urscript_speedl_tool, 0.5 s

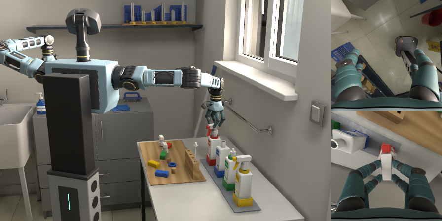R 259 606 1805, 0 100 0, -54 0 84, 16, tips 19 -16 130, 19 16 130, -19 16 130, -19 -16 130. L -688 404 2081, 0 100 0, 95 0 -31, 112, tips 19 66 131, 19 -66 131, -19 -66 131, -19 66 131. Base. Camera 840, 0 28 96, 100 0 0

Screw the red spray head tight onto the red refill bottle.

speedl(in_tool([0.000, 0.000, 0.001, 0.00, 0.00, 0.47]), a=5) # right
rq_move(205) # right
set_thumb([0.000, -0.041, 0.014]) # right
set_index([0.000, 0.058, 0.026]) # right
set_middle([0.000, 0.062, 0.027]) # right
set_ring([0.000, -0.059, 0.024]) # right
speedl(in_tool([0.000, 0.000, 0.000, 0.00, 0.00, 0.00]), a=5) # left
rq_move(0) # left
set_thumb([0.000, 0.000, 0.000]) # left
set_index([0.000, 0.000, 0.000]) # left
set_middle([0.000, 0.000, 0.000]) # left
set_ring([0.000, 0.000, 0.000]) # left
set_base([0.000, 0.000, 0.000])
